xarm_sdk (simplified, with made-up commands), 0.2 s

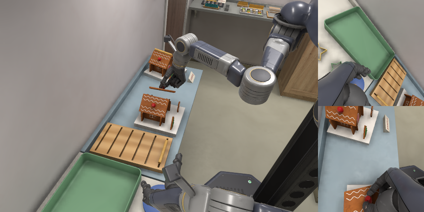R 520 -186 128, 57 28 -77, -48 -65 -59, 6, tips 15 30 124, 16 58 126, 6 44 66, -9 41 59, -21 41 54. L 491 315 225, 13 -92 -37, -66 -36 66, 96, tips 15 12 123, 21 -106 124, 4 -106 125, -13 -107 122, -28 -104 102. Base. Camera 492 633 722, 4 -75 -66, -99 -10 5
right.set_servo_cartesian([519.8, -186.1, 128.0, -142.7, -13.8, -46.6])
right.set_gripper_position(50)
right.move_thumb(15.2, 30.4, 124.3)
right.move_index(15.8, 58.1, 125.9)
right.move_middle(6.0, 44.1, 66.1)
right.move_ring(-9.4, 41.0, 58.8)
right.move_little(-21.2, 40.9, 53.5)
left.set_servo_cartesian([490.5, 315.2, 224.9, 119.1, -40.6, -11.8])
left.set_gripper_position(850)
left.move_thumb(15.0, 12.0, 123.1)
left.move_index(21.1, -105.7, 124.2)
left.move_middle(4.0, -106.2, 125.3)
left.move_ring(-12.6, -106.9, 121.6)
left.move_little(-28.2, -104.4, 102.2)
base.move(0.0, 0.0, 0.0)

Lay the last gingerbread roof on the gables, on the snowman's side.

right.set_servo_cartesian([526.5, -175.8, 126.6, -141.8, -10.3, -52.3])
right.set_gripper_position(0)
right.move_thumb(16.0, 37.4, 122.5)
right.move_index(16.7, 51.8, 123.9)
right.move_middle(5.9, 43.9, 66.6)
right.move_ring(-9.5, 41.1, 58.6)
right.move_little(-20.6, 40.9, 52.9)
left.set_servo_cartesian([490.4, 315.2, 224.9, 119.1, -40.6, -11.8])
